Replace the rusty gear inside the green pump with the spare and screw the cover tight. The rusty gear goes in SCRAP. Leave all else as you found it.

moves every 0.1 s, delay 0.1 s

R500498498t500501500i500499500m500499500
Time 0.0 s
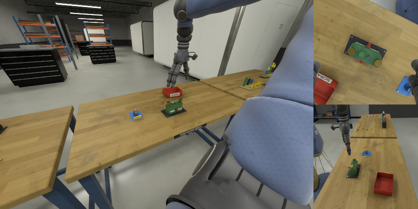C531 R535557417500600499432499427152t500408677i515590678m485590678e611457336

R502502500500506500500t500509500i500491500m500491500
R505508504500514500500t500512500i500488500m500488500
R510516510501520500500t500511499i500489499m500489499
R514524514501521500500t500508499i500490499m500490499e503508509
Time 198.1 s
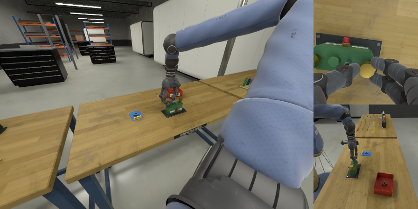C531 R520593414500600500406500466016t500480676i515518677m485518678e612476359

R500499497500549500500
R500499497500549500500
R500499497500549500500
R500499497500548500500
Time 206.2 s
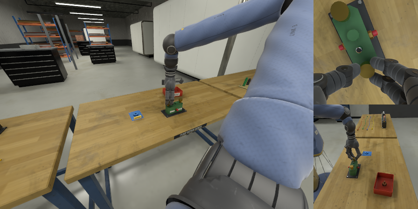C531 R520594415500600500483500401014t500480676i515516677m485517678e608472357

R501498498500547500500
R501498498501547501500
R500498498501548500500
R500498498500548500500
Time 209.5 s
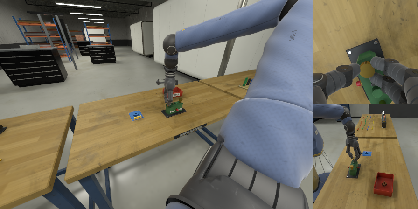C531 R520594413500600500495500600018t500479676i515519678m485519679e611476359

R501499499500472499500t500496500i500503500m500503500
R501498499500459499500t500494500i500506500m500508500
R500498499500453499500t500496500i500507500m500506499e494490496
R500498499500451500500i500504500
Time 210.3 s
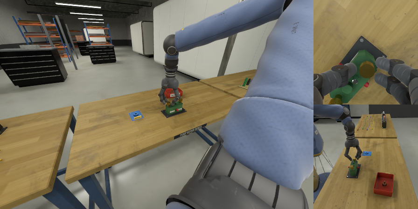C531 R520594414500600500405500531032t500473676i515526678m485527678e606467355

R500499499500490500500
hold
hold
Rt500503500i500496500m500495500
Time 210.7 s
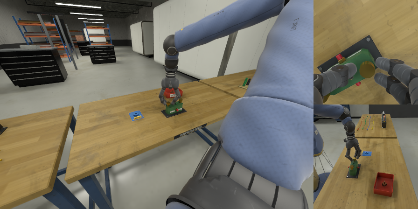C531 R521594414500600500401500515031t500473676i515526678m485527678e606467355

R500497498500502500500t500504500i500495500m500494500
Rt500504500
Rt500504500i500495500m500494499
Rt500504500i500495500m500494499
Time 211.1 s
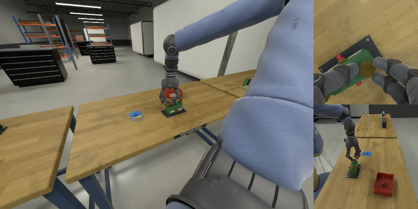C531 R521594414500600500401500517022t500477676i515521678m485521678e606467355

R500499499501501500500t500504500i500495500m500499500
R500499498501507500500t500499500i500499500m500499500
R500499498500514500500t500510496i500492497m500491497
R500499498500521500500t500521491i500485494m500482493
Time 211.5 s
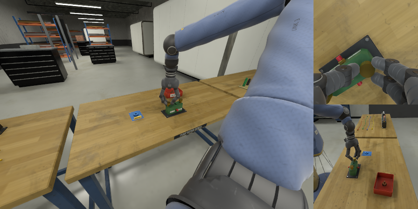C531 R520594414500600500404500527018t500478676i515519678m485520678e606468355

R500499498500525500500t500521491i500485494
R500498498500525501500i500485494
R499498498500524501500i500484494m500483494
R499498498500524500500e501505504
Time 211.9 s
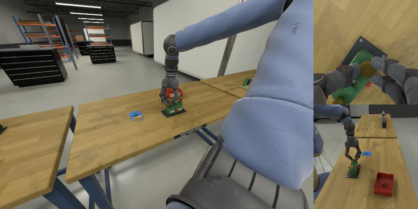C531 R520594414500600500420500560015t500480676i515518678m485518678e609471357

R499498498500524500500
R499498498500523500500
R500498498500523500500t500523490i500483493m500481492
R500498498500523500500t500525488i500481492m500479491
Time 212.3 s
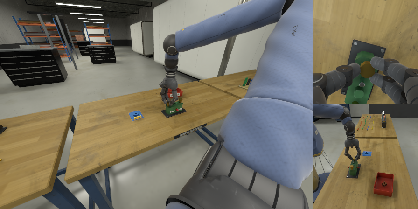C531 R520594414500600500445500583015t500480676i515517677m485518678e609473358

R500498498500524500500t500528486i500478491m500477490
R499498498500524500500
R499498499501523500500e502505503
R500498499501517500500i500479491
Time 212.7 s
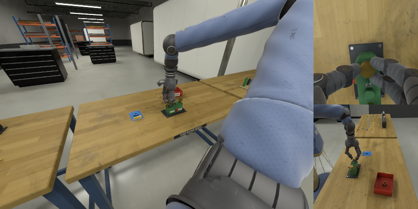C531 R520594413500600500476500597014t500481676i515517677m485518678e610475359

R500498499500512500500
R500498499500499500500
hold
hold
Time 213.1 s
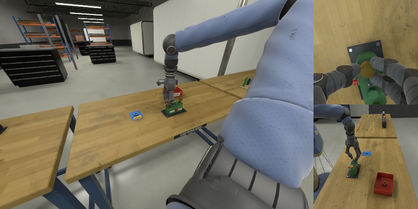C531 R520594413500600501480499598014t500481676i515517677m485518678e611475359

hold
hold
R500498498500504500500
R500498499500507500500
R500498499500508500500
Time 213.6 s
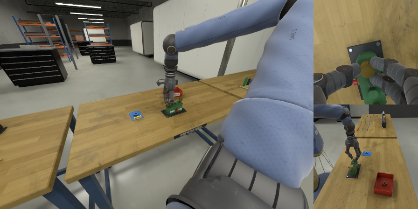C531 R520594413500600500484500599014t500481676i515517677m485518678e611475359

R500498499500508500500
hold
hold
Rt500521491i500485494m500482493
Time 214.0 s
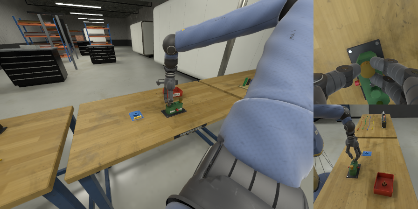C531 R520594414500600500490500599015t500480676i515516677m485518678e611476360

Rt500507497i500495498m500494498
Rt500499500i500501500m500501500
R500498498t500498500i500502500m500502500
Rt500497500i500504500m500503500
Rt500496500i500505500m500503500
Rt500488500i500516500m500513499
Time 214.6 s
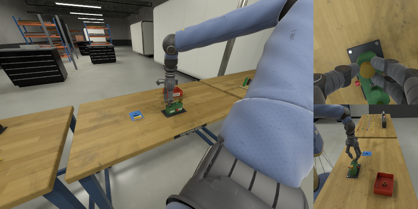C531 R520594413500600500491500600021t500477676i515519677m485522678e611476359

Rt500481501i500526500m500520500
Rt500485501i500521500m500516500
Ri500510500
Rt500497500i500501500
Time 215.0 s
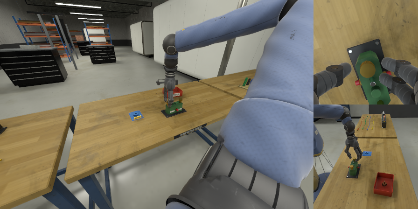C531 R520594413500600500491500600058t500460677i515542678m485539678e611476359

Ri500498500
hold
R500498499
R500497499
R500493499
R500488498
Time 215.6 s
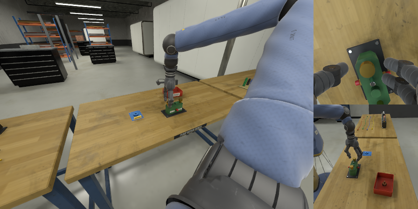C531 R520593413500600500491500600060t500458677i515541678m485541678e611475359

R500478498
R500469498
R500462498
R499460498e495482485
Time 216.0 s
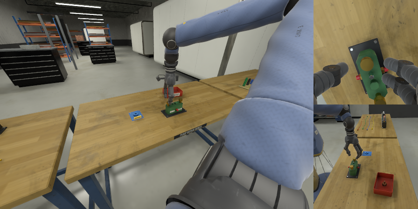C531 R520583413500600500491500600060t500458677i515541678m485541678e611470354

R500467499e495484487
R500477499e496490492
R500489499
R500496499
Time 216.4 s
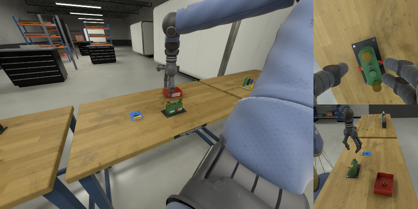C531 R520571414500600500491500600060t500458677i515541678m485541678e609465350

hold
hold
hold
hold
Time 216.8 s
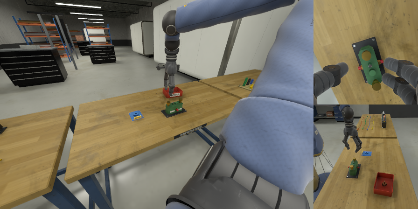C531 R520571414500600500491500600060t500458677i515541678m485541678e609464349

hold
hold
hold
hold
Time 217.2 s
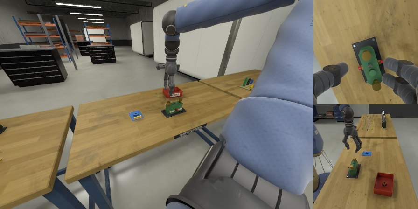C531 R520571414500600500491500600060t500458677i515541678m485541678e609464349

hold
hold
hold
hold
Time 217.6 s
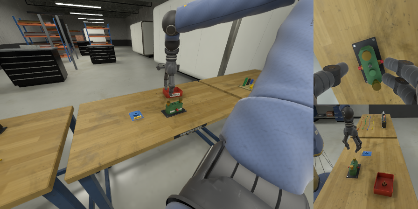C531 R520571414500600500491500600060t500458677i515541678m485541678e609464349

done
